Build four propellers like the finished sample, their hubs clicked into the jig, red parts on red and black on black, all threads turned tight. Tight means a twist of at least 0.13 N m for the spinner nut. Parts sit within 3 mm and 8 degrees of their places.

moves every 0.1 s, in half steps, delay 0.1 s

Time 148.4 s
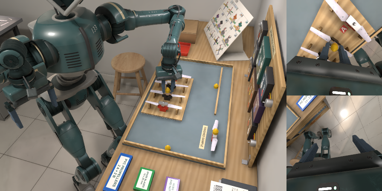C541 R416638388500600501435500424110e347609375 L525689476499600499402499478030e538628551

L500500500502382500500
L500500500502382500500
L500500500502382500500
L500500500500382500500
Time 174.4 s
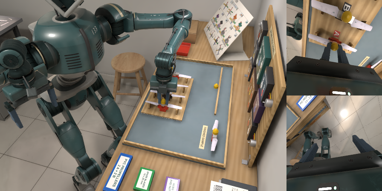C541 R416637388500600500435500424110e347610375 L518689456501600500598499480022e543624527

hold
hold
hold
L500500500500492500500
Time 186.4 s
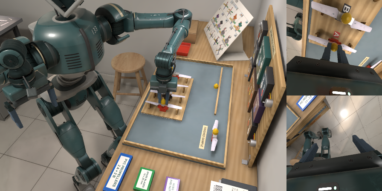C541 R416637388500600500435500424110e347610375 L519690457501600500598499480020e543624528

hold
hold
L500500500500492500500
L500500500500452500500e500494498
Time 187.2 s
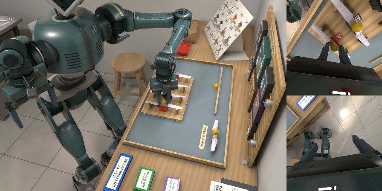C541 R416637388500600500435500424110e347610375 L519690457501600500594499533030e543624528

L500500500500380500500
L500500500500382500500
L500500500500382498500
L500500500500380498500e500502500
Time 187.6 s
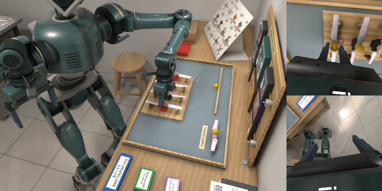C541 R416637388500600500435500424110e347610375 L519690457500600500537500593030e543625528

L500500500498380498500
L500500500500380498500
L500500500500382500500e500502500
L500500500500382500500
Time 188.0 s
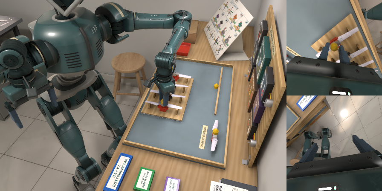C541 R416637388500600500435500424110e347610375 L519690457501600500453500588030e543626528

L500500500500380498500
L500500500500380498500
L500500500500382498500e500500498
L500500500500382498500
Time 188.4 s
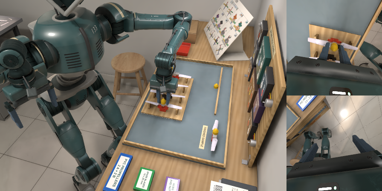C541 R416637388500600500435500424110e347610375 L518690457501600500406501533030e543627528

L500500500498380498500
L500500500498380498500
L500500502500380500500e500502502
L500500500500382500500
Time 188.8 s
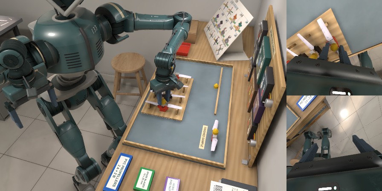C541 R416637388500600500435500424110e347610375 L519690457501600500419501441030e543628528

L500500498500390498470
L500500500500428498500
L500500500
hold
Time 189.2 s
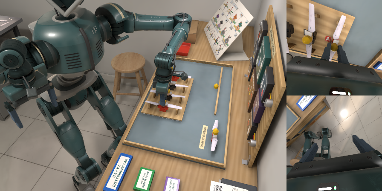C541 R416637388500600500435500424110e347610375 L518690457501600501475501403022e543629528

L500500500500508500500
L500500500500546502500
L500502500500590502500e500494500
L500502500500614502500
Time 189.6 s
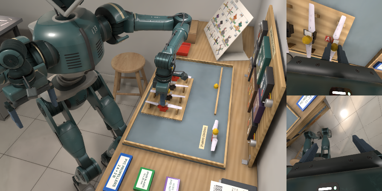C541 R416637388500600500435500424110e347610375 L519690457501600500475501403020e543629528

L500502500500618502500
L500502500500618502500e500492498
L500502500502618502500
L500502500502620502500
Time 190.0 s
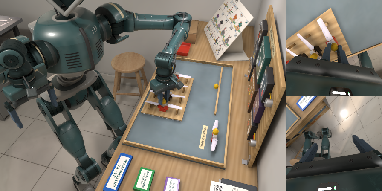C541 R416637388500600500435500424110e347610375 L519690457501600500413501450020e543628528

L500502500502620502500
L500502500500618502500e500494498
L500502500500618502500
L500502500502620502500
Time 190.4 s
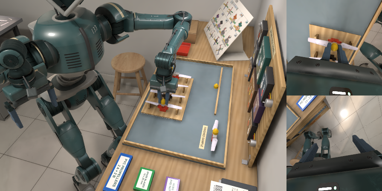C541 R416637388500600500435500424110e347610375 L519690457501600500409501542020e543627528

L500502500502620502500
L500502500502618502500e502492500
L500502500500618502500
L500502500502618502500
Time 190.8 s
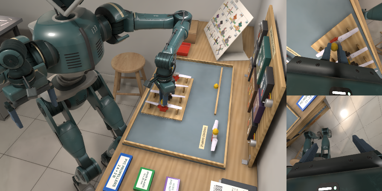C541 R416637388500600500435500424110e347610375 L519690457501600500473500596020e543626528

L500502500502618502500
L500502500502620502500e502490498
L500502500500616502500
L500502500500600500500
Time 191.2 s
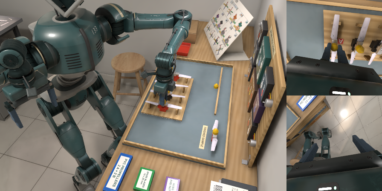C541 R416637388500600500435500424110e347610375 L519690457500600500554500584020e543625528

L500502500500576500500
L500502500500544500500
L500502500500518500500
hold
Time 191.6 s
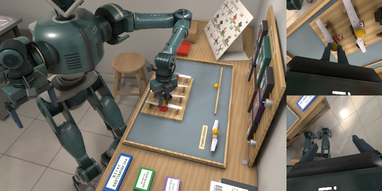C541 R416637388500600500435500424110e347610375 L519690457501600500590499544020e543624527

hold
L500502500500502500510
hold
L500500500
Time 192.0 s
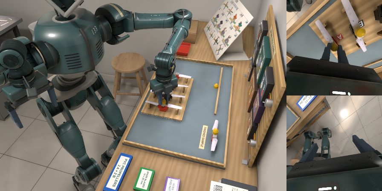C541 R416637388500600500435500424110e347610375 L519690457501600500590499543026e543625527

hold
L500496500
L500480500
L500462504500498500500
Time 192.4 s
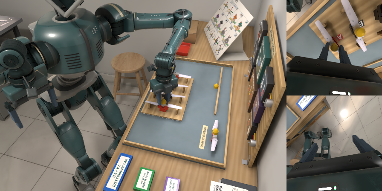C541 R416637388500600500435500424110e347610375 L519690457501600500591499542030e543624527

L504452522500490500500
L509456541500474500500
L513472565500440500500e489484571
L516488581500408500504
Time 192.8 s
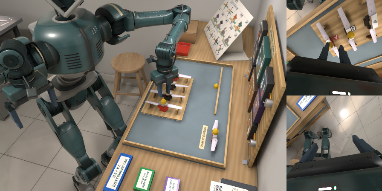C541 R416637388500600500435500424110e347610375 L520680463501600500584499554030e543621533

L515500589500392500500
L515504589502388500500
L517508585502388500500
L517510585500388500500
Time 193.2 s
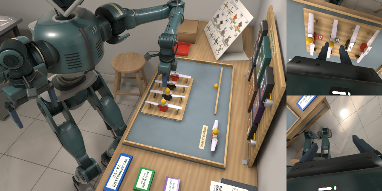C541 R416637388500600501435500424110e347610375 L523680481500600500523499597034e538621553

L515510585500388500500
L515510585500386500500
L517512585502388500500
L517510585502388500500
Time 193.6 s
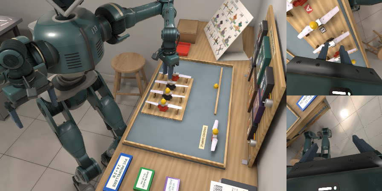C541 R416637388500600501435500424110e347610375 L527682499500600500445500583034e526623573

Re500498500 L517510585502388500500e423506570
L516510583500388500500e421508562
L516512583500386500500e418508554
L517514585502388500500e419502548
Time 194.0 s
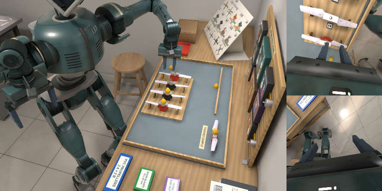C541 R416637388500600500435500424110e347610375 L530685517500600499401500517034e510625588

L516516583502388500500e423502540
L516518583502390500500e428502532
L516522581502402500500e434506525
L514528575502422500500e441504521
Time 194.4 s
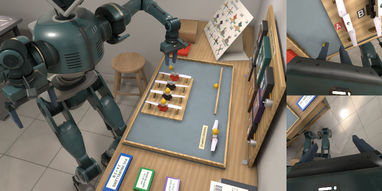C541 R416637388500600501435500424110e347610375 L534688535500600500419500441034e493625596

L510532553500452500500
L504530528500480500500
L503518510
hold
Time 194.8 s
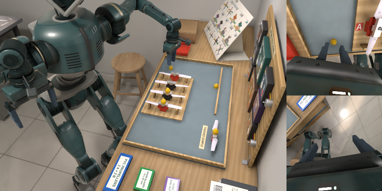C541 R416637388500600500435500424110e347610375 L536694544500600499440499420034e485626599

L500500500
hold
L500504500
L500520500
L500536500500498498500
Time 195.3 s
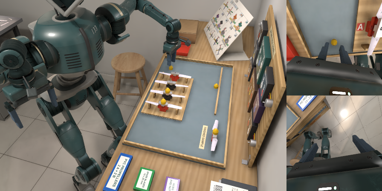C541 R416637388500600500435500424110e347610375 L536695545500600500440500420034e485626599

L500544500
L500540500
L500524500
hold
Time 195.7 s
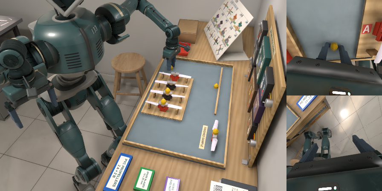C541 R416637388500600500435500424110e347610375 L536704544501600500441500419034e487625598

hold
L500500500500500500466
Le498506500
hold
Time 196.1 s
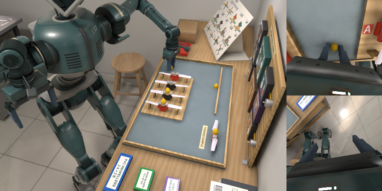C541 R416637388500600500435500424110e347610375 L536704545501600500441500419029e488625598

hold
hold
hold
L500480498500496500500
L499458492502486500500
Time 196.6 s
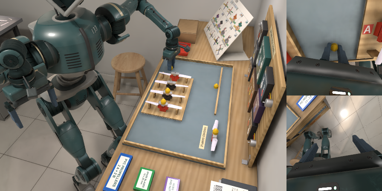C541 R416637388500600500435500424110e347610375 L536704545501600500441500419022e487626598

L498436472502454500500e504508500
L496428446500422500500e525514492
L494436426500404500500e553510482
L492452416500400502500e574502470
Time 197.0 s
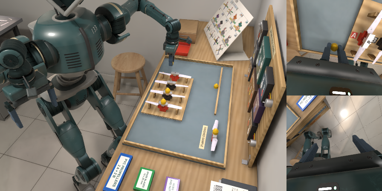C541 R416637388500600500435500424110e347610375 L535692539501600500468500405022e489627598

L491464410500398500500e585498459
L493472406500398500500e589492455
L493478404500398500500e592488443
L493482404500398500500e591484433
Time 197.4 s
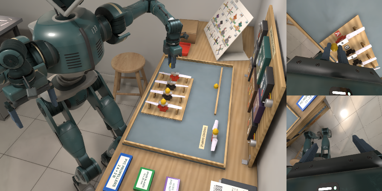C541 R416637388500600500435500424110e347610375 L533683518500600501547500412022e506627590

L493488406500404500500e585482427
L493498412500416500500
L493508430500438500500
L497520458498466498500
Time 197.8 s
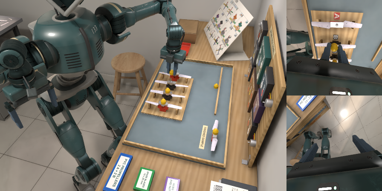C541 R416637388500600500435500424110e347610375 L532681499500600501590501457022e524623575

L499524484
L500514496
L500504500500500500500
hold
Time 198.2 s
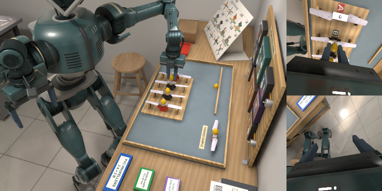C541 R416637388500600500435500424110e347610375 L531685495500600500594500465022e528622570

hold
L500506500
L500510502
L500514502
L502516500
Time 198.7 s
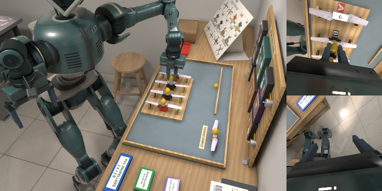C541 R416637388500600500435500424110e347610375 L531686495500600500594500465022e528623570

L502516500
L500512500500508500500
L500506500500546500500
L500504500500586500500
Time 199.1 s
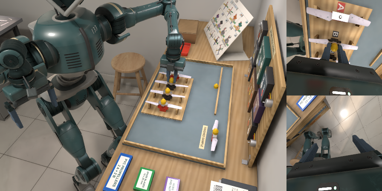C541 R416637388500600500435500424110e347610375 L531689495500600500593500464022e528623570

L500504500500608502500
L500504500500614502500
L500504500500616502500
L500504500500616502500
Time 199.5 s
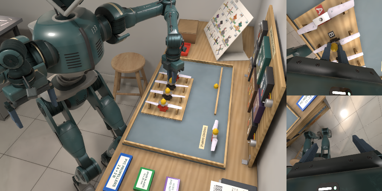C541 R416637388500600500435500424110e347610375 L531689495501600500548500412022e528623570

L500504500500614502500
L500504500500614502500
L500504500500616502500
L500504500500616502500
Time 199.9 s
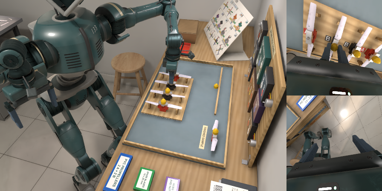C541 R416637388500600500435500424110e347610375 L531689495501600500469500405022e528624570

Re500502500 L500504500500614500500e502494498
L500504500500614500500
L500504500500614502500
L500504500500614502500
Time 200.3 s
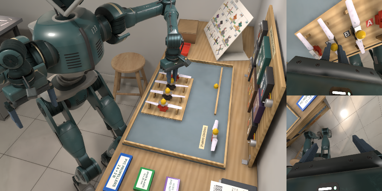C541 R416637388500600500435500424110e347610375 L531689495501600500409501459022e528623570

L500504500500616500500
L500504500500616500500
L500504500500616502500
L500504500500614502500
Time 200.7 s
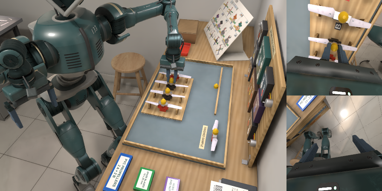C541 R416637388500600500435500424110e347610375 L531689495501600500404501529022e528623570

L500504500500614500500
L500504500500614500500
L500504500500616502500e504496498
L500504500500616502500
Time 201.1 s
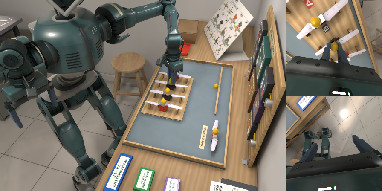C541 R416637388500600500435500424110e347610375 L531689495500600500465501594022e528624570

L500504500500616500500
L500504500500614500500
L500504500500614502500
L500504500500614502500
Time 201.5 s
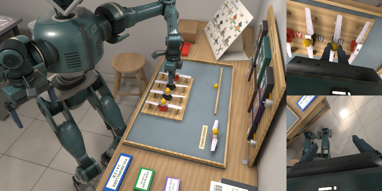C541 R416637388500600500435500424110e347609375 L531689495500600500545500589022e528623570

L500504500500616500500
L500504500500608500500
L500504500500570500500
hold
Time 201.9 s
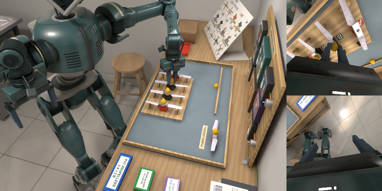C541 R416637388500600500435500424110e347609375 L531689495500600500596500530022e528624570

hold
hold
L500504500500500500510
L500504500500500500508
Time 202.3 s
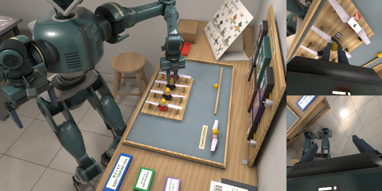C541 R416637388500600500435500424110e347609375 L531689495500600500598500518022e528624570

hold
hold
L500498500500474500500
L500496500500430500500
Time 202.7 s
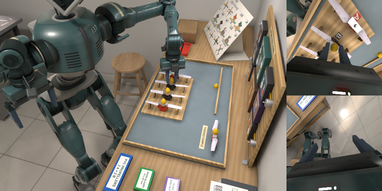C541 R416637388500600500435500424110e347609375 L531690495500600500598500518030e528624570

L500496500500396500500
L500498500500382500500
L500500500502380500500
L500500500502382500500
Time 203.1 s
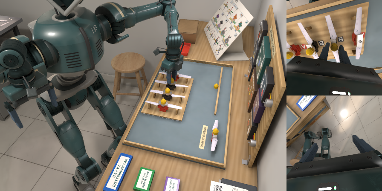C541 R416637388500600500435500424110e347609375 L531689495500600500560500580030e528624570

L500500500500382498500
L500500500500382498500
L500500500500382500500
L500500500500382500500
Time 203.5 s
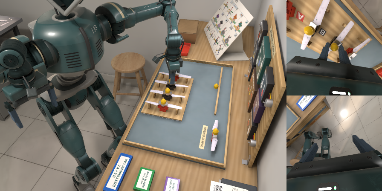C541 R416637388500600500435500424110e347609375 L531689495501600500490500599030e528624570

L500500500500382500500
L500500500502382500500
Re500502500 L500500500502382500500e502494498
L500500500500382498500
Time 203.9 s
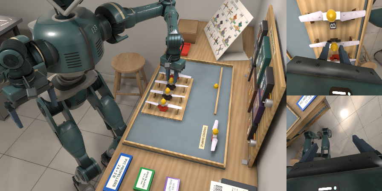C541 R416637388500600500435500424110e347609375 L531689495500600500413500549030e528625570

L500500500500382498500
L500502500500380500500
L500500500500380500500
L500500500500382500500
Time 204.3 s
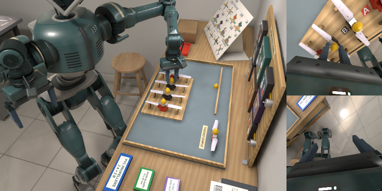C541 R416637388500600500435500424110e347610375 L531689495500600500403500477030e528624570

L500500500500382500500
L500500500502382500500
L500500500502382500500
L500500500500382498500
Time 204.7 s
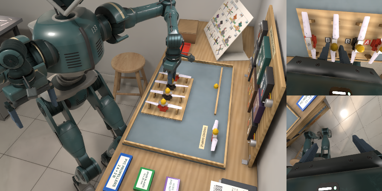C541 R416637388500600500435500424110e347610375 L531689495500600500453500412030e528625570

L500500500500382498500
L500500500500382498500e502494500
L500500500500408500470
L500500500500452500500
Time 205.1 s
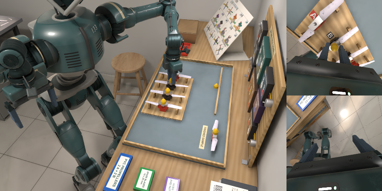C541 R416637388500600500435500424110e347609375 L531689495500600500544500410029e528625570

hold
hold
L500500500500526500500
L500502500500572500500
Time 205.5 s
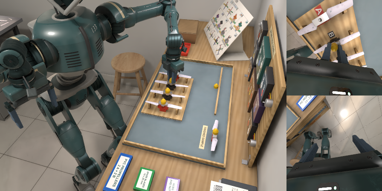C541 R416637388500600500435500424110e347609375 L531689495500600500553500415020e528624570

L500502500500604500500
L500502500500616502500
L500502500500618502500
L500502500500620502500
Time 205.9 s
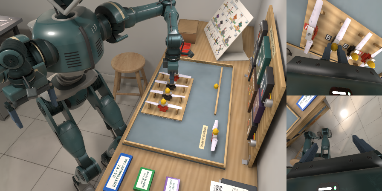C541 R416637388500600500435500424110e347609375 L531689495500600500483500401020e528624570

L500502500500618502500
L500502500500618502500
L500502500500618502500
L500502500500618502500
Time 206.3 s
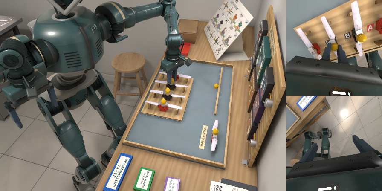C541 R416637388500600500435500424110e347609375 L531689495501600500415500448020e528625570

L500502500500618502500
Re500500502 L500502500500620502500e500494500
L500502500500620502500
L500502500500618502500
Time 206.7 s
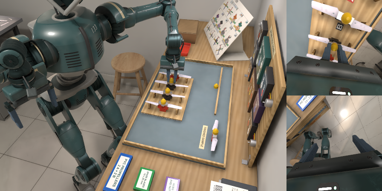C541 R416638388500600500435500424110e347609375 L531689495501600500405501530020e528624570

L500502500500618502500
L500502500500618502500
L500502500500618502500
L500502500500618502500
